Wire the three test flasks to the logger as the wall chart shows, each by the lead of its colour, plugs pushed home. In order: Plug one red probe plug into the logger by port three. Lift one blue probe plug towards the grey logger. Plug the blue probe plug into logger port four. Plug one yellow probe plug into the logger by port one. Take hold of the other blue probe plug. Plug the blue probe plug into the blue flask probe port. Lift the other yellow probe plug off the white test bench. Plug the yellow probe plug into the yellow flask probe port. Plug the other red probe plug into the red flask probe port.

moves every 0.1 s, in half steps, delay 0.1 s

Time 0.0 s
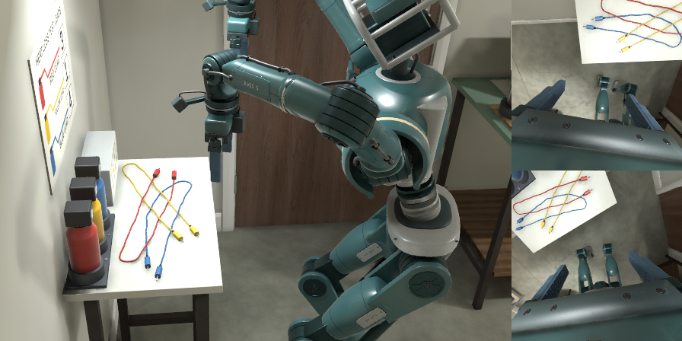C533 R496655613500600500515500599110e543615670 L488676527500600500515500599110e541617475

hold
B502498505
B507493516
B514487532
B521481548
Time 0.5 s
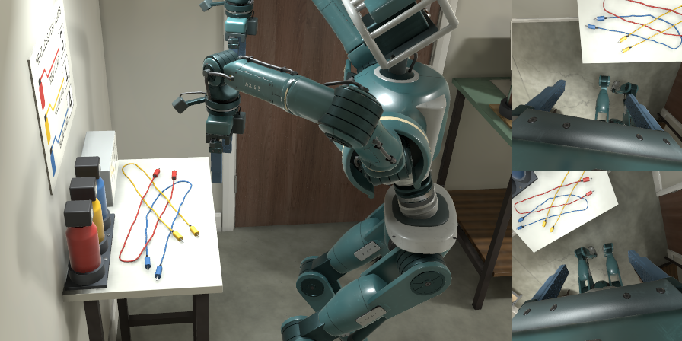C533 R493655612500600500512500599110e540615670 L488676526500600500512500599110e542617475

B527477560
B531474568
B532473570
B531473569
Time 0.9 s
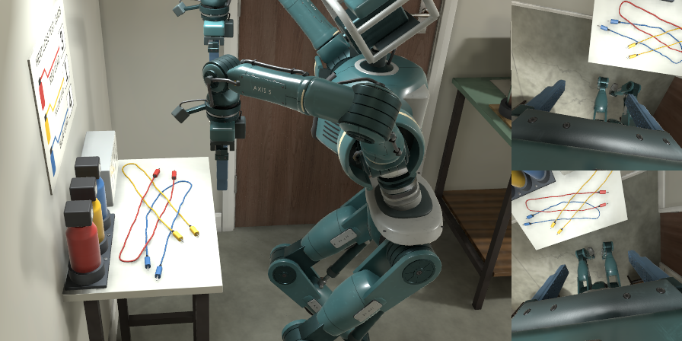C533 R478655605500600500494500600110e516615671 L489676519500600500493500600110e550617478

B529475565
B525478556
B519483543
B511489527
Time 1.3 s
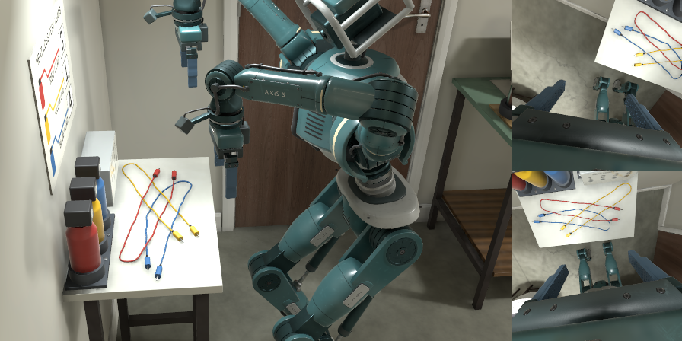C533 R465655595500600500476500597110e489615666 L491677513500600500475500597110e559617484

B505496512
hold
hold
hold
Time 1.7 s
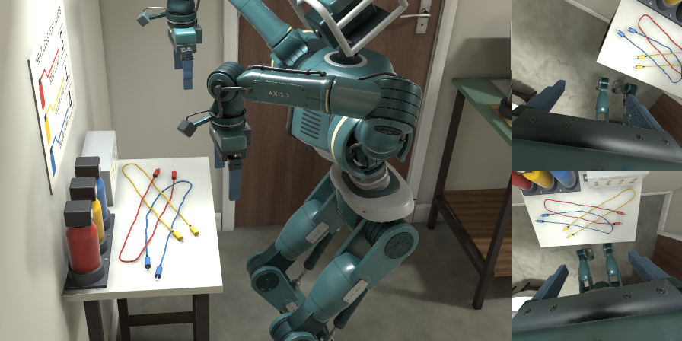C533 R463655593500600500472500596110e482615664 L491676511500600500472500596110e561617486

hold
hold
hold
R493522508499506503460 L506506490498502505460
R483542515500516504460 L512512479497506513460
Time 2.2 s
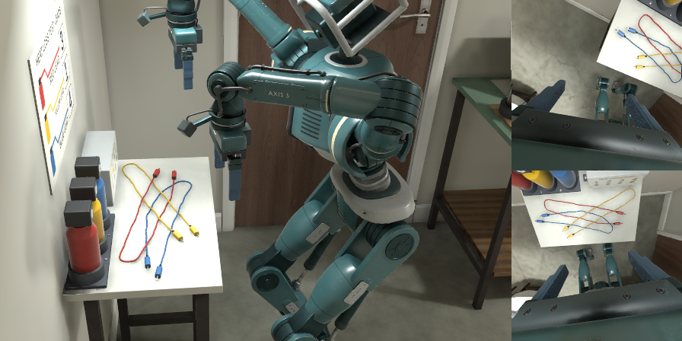C533 R463655593500600500472500596110e482615664 L491676511500600500472500596110e561617485

R480550519498526505460 L515516468495508521460
R481546516499532507460 L519518462494510525460
R484544517500536509460 L521520461494512528460
R481544516501538511460e507496514 L521520461494514528460
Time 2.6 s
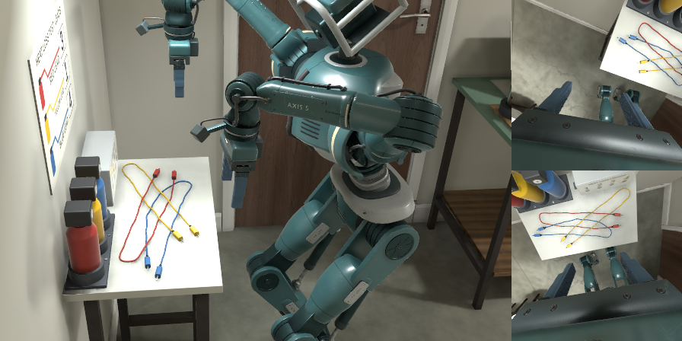C533 R459665596496600499489500599078e481617669 L494680506486599497478500597083e572625479

R481542516501538511460 L518520464495512527460
R482542518501536511467 L517518467496510524462
R482544518501536511500 L515516472495508518500
R482544518503536510500 L514512478496506511500
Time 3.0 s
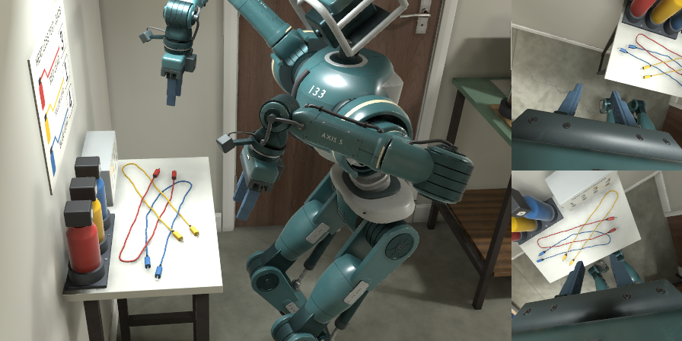C533 R455674600488599502517500599042e481617671 L498684498466594496487499599047e585645471

R483542520502538508500 L507508488498502505500
R483542520504538509500e502496490
R483542520504536509500e502494486
R484542517504536509500
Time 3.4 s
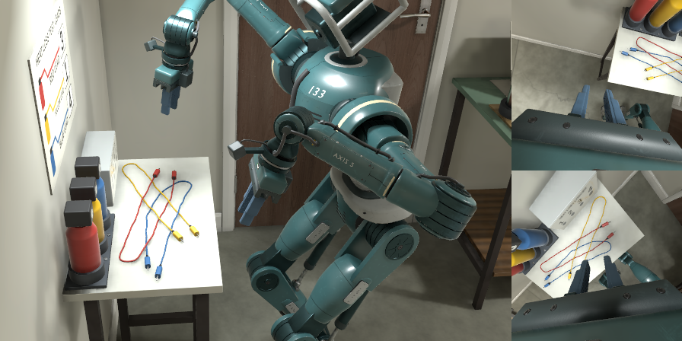C533 R451683604483598508544500590027e481617670 L500686495461592496490500599027e587658469

R485544519506538508500
R483544520506536508500e486512485
R485542519506536508500e479522488
R486542520507536505500e473532491
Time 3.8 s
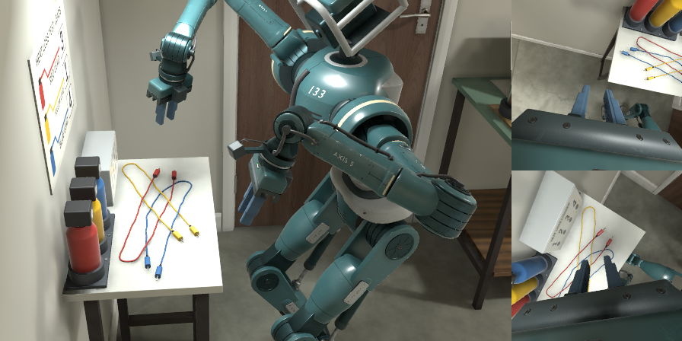C533 R447693608481597517567500575027e480618667 L500686495461592496489500599027e587657469

R486542520507536505500e472534489
R485542519507538505500e478528486
R486544518508538507500e475534486
R487544520509536505500e475536486
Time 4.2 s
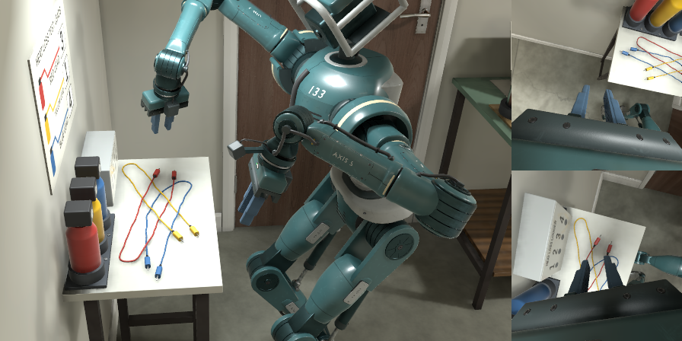C533 R444702612483595527585500553027e474624664 L500686495461592496489500599027e587657469

R487544520509536505500e475536486
R489544519509536505500e476542487
R490544516510536502500e477542485
R490544516510536502500e478544486
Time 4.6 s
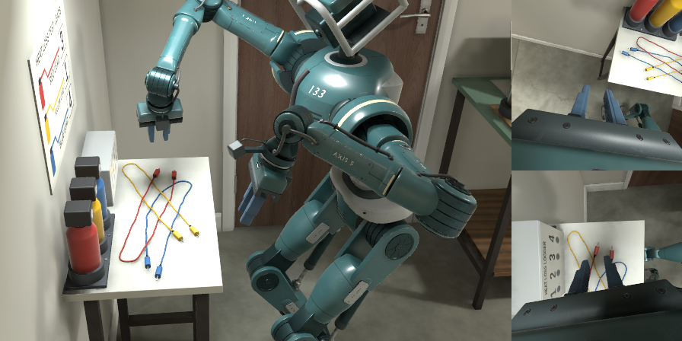C533 R441711616489592538596500528027e469632661 L500686495461592496489500599027e587657469

R490544516510538502500e479548488
R492546515510538502500e482546486
R494546514509536500500
R495548513509532500500
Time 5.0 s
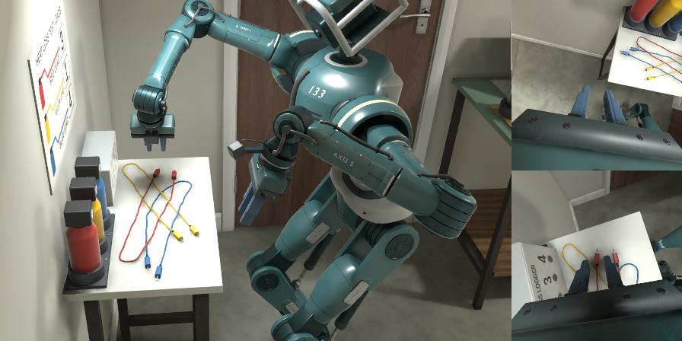C533 R439721620500589546600500500027e464642658 L500686495461592496489500599027e587657469

R495550512506524499500
R496546506504514500500
R497526504e495524498
R498508501
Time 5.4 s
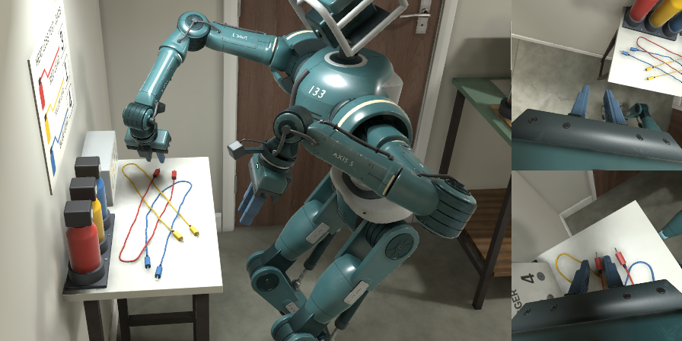C533 R438731622509586549598500481027e462650655 L500686495461592496489500599027e587657469

R500500500498500501500
hold
hold
R500514500500500500496
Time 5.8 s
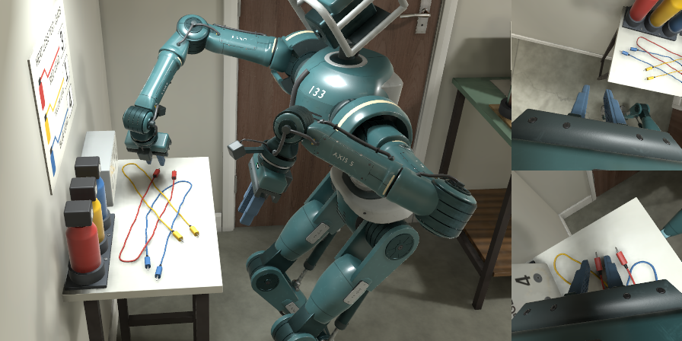C533 R438732622509587549598500481027e462651655 L500686495461592496489500599027e587657469

R501528497
R501536497 L500500500
R500534500
R501528502
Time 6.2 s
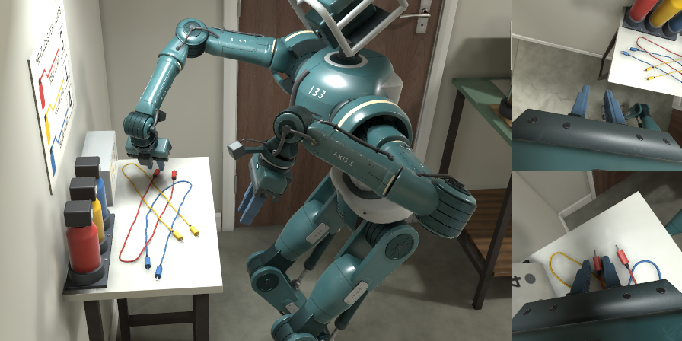C533 R438737621509587549598500481023e461654654 L500686495461592496489500599027e587657469

R500520500e497516499
R500510500500498500500e497516504
Re499506503
hold
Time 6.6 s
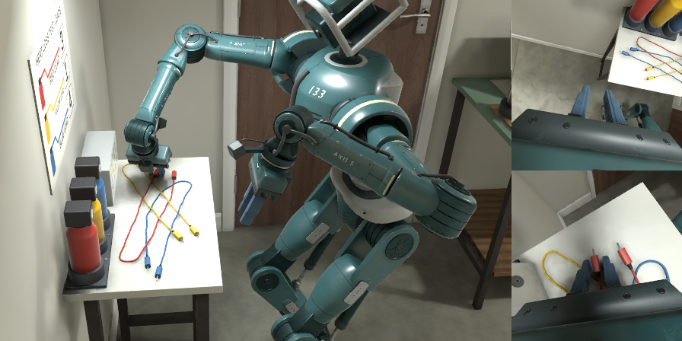C533 R438742622509586549598500481023e461658654 L500685495461592496489500599027e587657469

hold
R499500498500500500477
hold
R500500500
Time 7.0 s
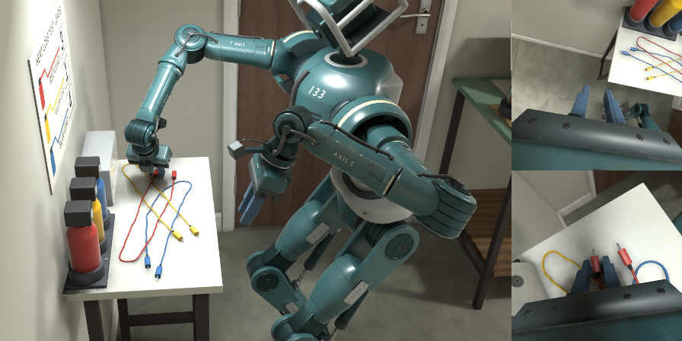C533 R438742622509586549598500482018e461658654 L500686495461592496489500599027e587657469

hold
hold
hold
R500484500500496500500
R498468501500488500500
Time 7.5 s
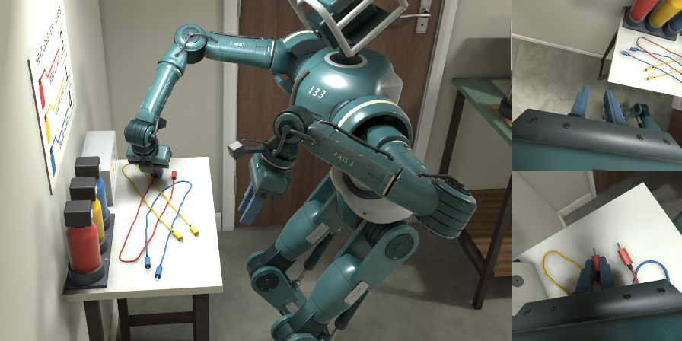C533 R438742622509586549598500482012e461658654 L500686495461592496489500599027e587657469

R496468500500478500500
R496480500501470497500
R496486500501464497500
R496486500500462500500
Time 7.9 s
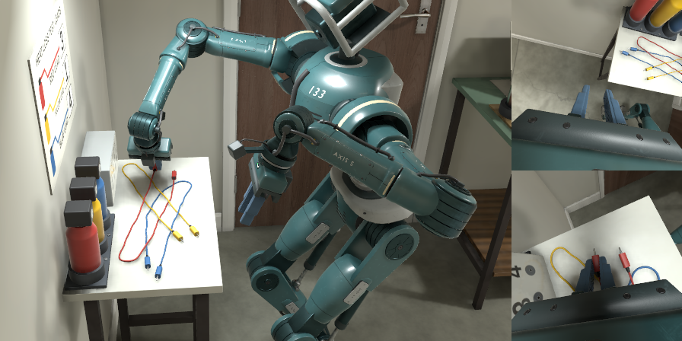C533 R438736622502586550600500497012e461654655 L500686495461592496489500599027e587657469

R495486498500464500500
R496486497500464500500
R496486497500464500500
R495486498500464500500
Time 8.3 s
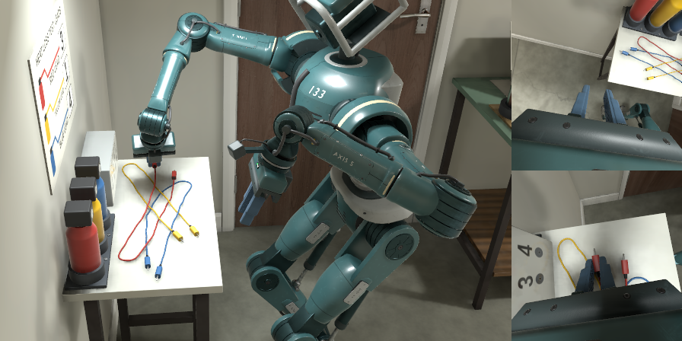C533 R437733621488586549597499524012e462650657 L500686495461592496489500599027e587657469

R495486498500464500500
R496486497500462500500
R497488495500464500500
R496488493500464500500
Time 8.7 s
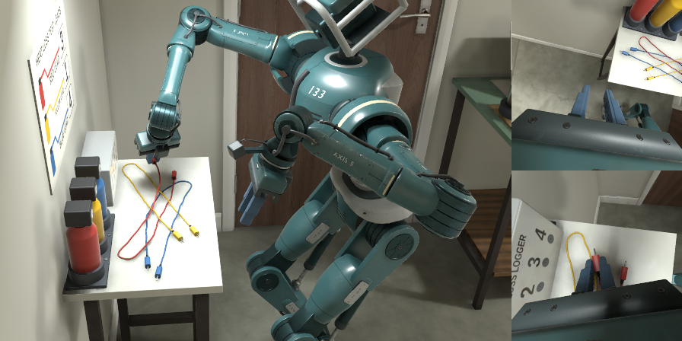C533 R436730621475586544587500550012e463647661 L500686495461592496489500599027e587657469

R498492492500464500500
R497496490500462500500
R495502489500464500500
R490506489500464500500e499514525
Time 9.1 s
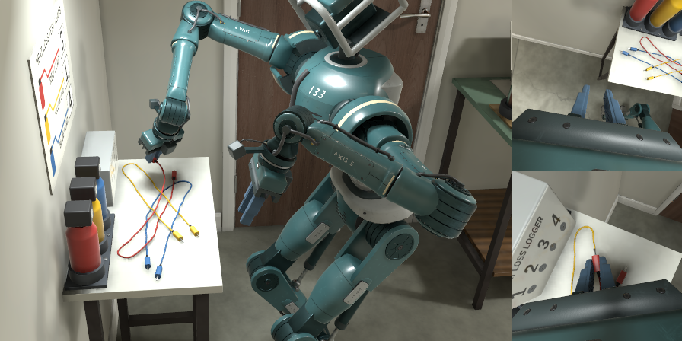C533 R435728619464586536570500571012e464644664 L500686495461592496489500599027e587657469

R489508492500464500500e499518530
R488508493500462500500e502508526
R486506494500462500500
R485506492500464500500
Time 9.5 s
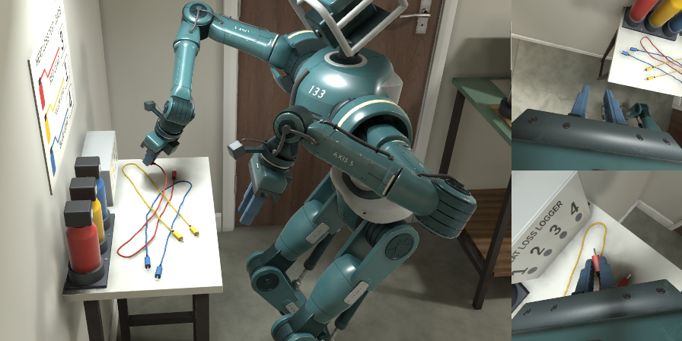C533 R433730617455586525548500588012e464646669 L500685495461592496489500599027e587657469

R486506494500464500500e504514531
R486504494500464500500e504522536
R488504493498464501500e506518535
R488504493498464501500
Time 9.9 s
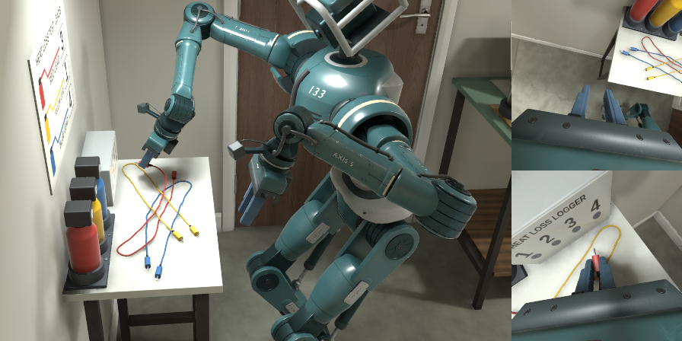C533 R430731616450586512522499597012e465649675 L500686495461592496489500599027e587658469

R488506493500464500500
R486504494500466500500e507514528
R485504496500474500500e505520524
R486504498500482500500e503518516
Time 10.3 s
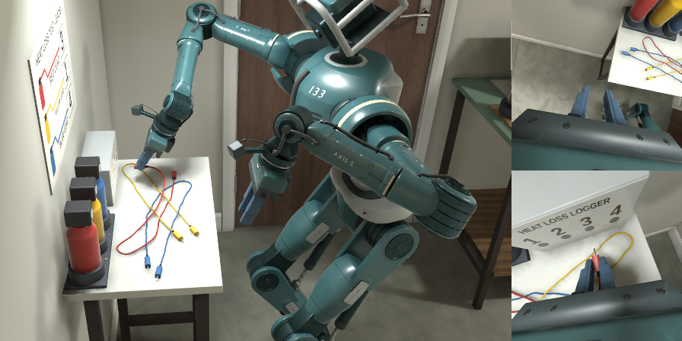C533 R427732614449586498496500600012e467651681 L500686495461592496489500599027e587657469

R490502498e501512506
hold
R500500500
hold
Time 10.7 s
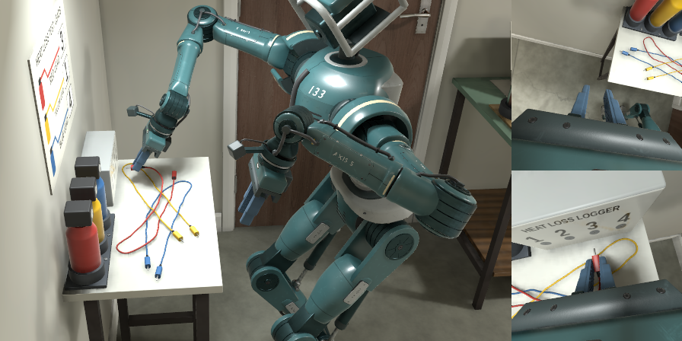C533 R425732614449586494488500599012e467654684 L500686495461592496489500599027e587657469

hold
R495500503500498500500
R485500505
R478498506
R480498505
R481498503
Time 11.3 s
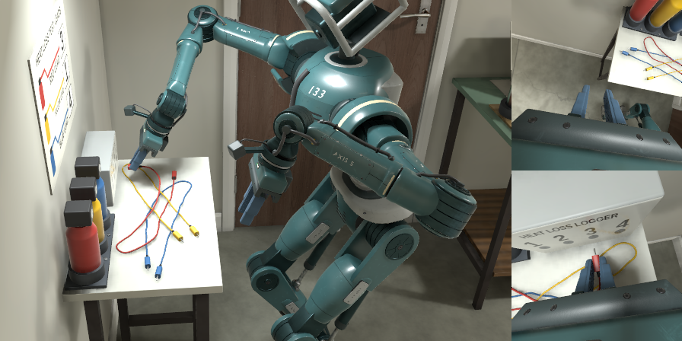C533 R422732615449586494487500599012e467654684 L500686495461592496489500599027e587657469

R482500500
R480500496500498500500
R478500495
R476500496
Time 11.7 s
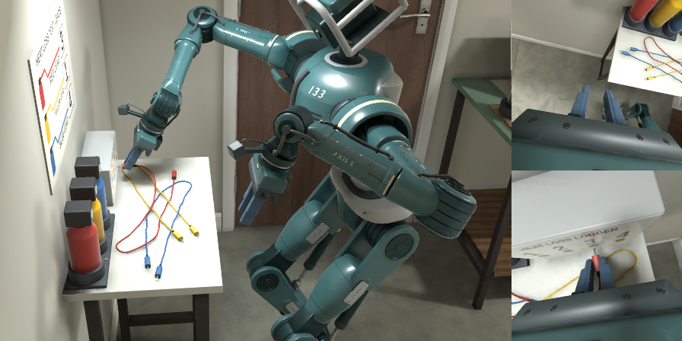C533 R418732615449586493487500599012e467654683 L500686495461592496489500599027e587657469

R471500496
R471502496
R474502497
R477502498
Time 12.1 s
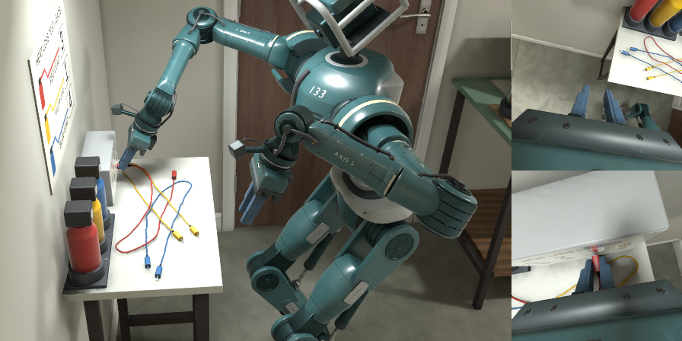C533 R415732614450587493487500599012e466654682 L500685496461592496489500599027e587657469

hold
hold
R493502499
R503502501
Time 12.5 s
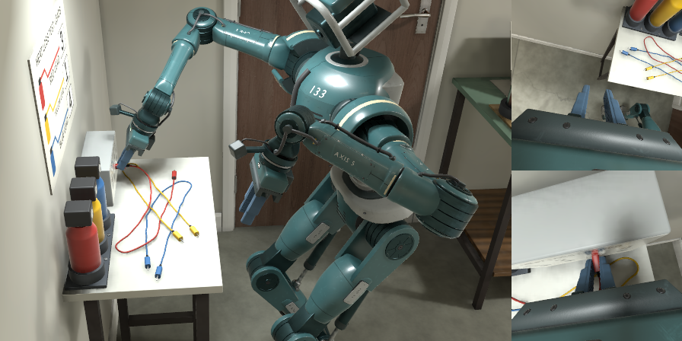C533 R414732614451587494487500599012e466655681 L500685496461592496489500599027e587657469

R504500500
hold
hold
R504500498500500500515
hold
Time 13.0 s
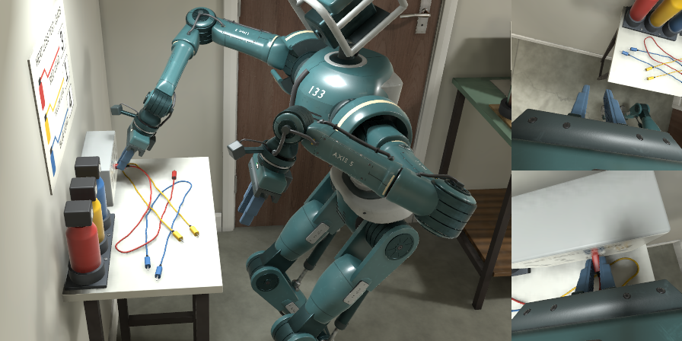C533 R414732614449586493487500599012e466655682 L500686495461592496489500599027e587657469

R503500501
hold
R508490503
R521470503
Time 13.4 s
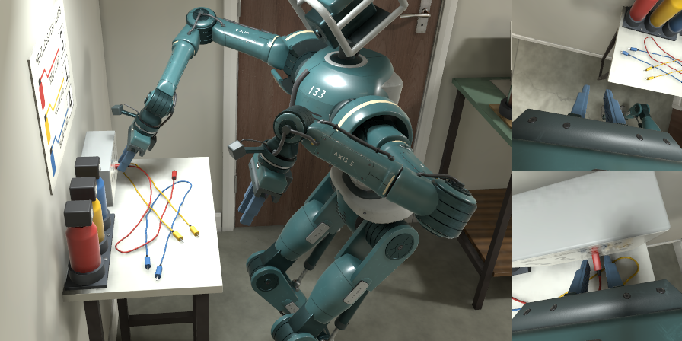C533 R415732614449586493487500599027e467655682 L500686495461592496489500599027e587657469

R532444511499498498500
R537424522501494497500e530460543
R538412532500490496500e541460556
R536410540502488495500e547464559
